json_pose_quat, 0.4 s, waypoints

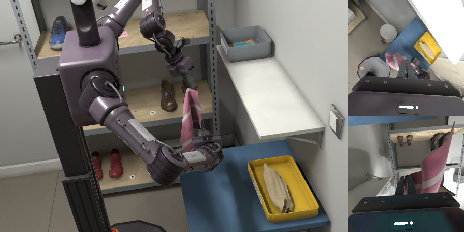R 422 18 182, -2 99 -17, -100 -2 -1, 7. L 398 47 397, 41 -5 -91, 58 -76 30, 2. Base. Camera 240 -1318 1207, 4 82 -57, 99 -12 -9
{"right": {"position": [0.422, 0.018, 0.182], "rotation": [0.453, -0.548, 0.533, 0.458], "gripper": 0.007}, "left": {"position": [0.398, 0.047, 0.397], "rotation": [0.097, 0.918, 0.335, 0.187], "gripper": 0.002}, "base": [0.000, 0.000, 0.000]}

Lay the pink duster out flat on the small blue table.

{"right": {"gripper": 0.008}, "left": {"rotation": [0.097, 0.918, 0.336, 0.187], "gripper": 0.000}}
